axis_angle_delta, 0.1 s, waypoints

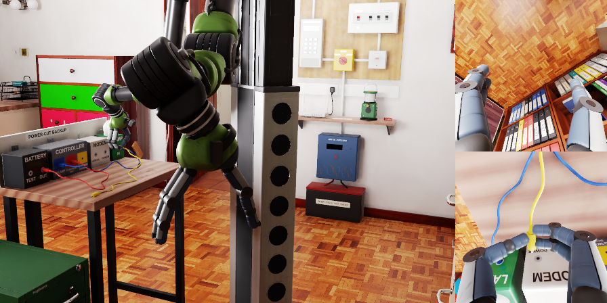R 220 -603 867, -3 -1 -100, 76 65 -3, 5, tips 0 -11 126, 12 10 130, -12 12 130. L 316 716 1007, 0 0 -100, -100 0 0, 126, tips 0 75 145, 12 -74 147, -12 -74 147. Base. Camera 550 1373 1261, -37 -91 -20, -93 37 1

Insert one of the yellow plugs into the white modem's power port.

right position: 2.1 -1.4 -2.4; rotation: -0.05 -0.03 1.00 8.3; gripper: 0.0; thumb: 0.0 0.9 -0.6; index: 0.0 -1.0 -0.5; middle: 0.0 -0.9 -0.6
left position: 0.0 -0.1 0.0; rotation: 0.57 -0.82 -0.03 0.1
base: 0.0 0.0 0.0
